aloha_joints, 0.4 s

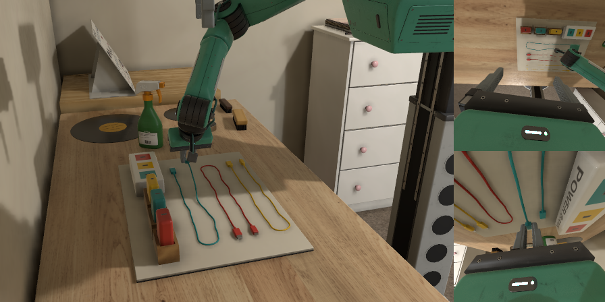R joints 66 7 -108 69 -122 93 -24, 582 -90 64, 8 -55 -83, 99 14 1, 12. L joints 101 48 -87 106 100 -99 59, 557 233 489, 0 0 -100, 0 -100 0, 110. Torso joints 784. Base. Camera 639 1071 591, -13 -91 -40, -99 14 0
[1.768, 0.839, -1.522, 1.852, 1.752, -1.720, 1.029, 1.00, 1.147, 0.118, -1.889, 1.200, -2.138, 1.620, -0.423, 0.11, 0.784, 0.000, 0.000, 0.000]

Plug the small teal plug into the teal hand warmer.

[1.768, 0.840, -1.522, 1.852, 1.752, -1.720, 1.028, 1.00, 1.167, 0.205, -1.681, 1.345, -2.000, 1.426, -0.473, 0.00, 0.784, 0.000, 0.000, 0.000]
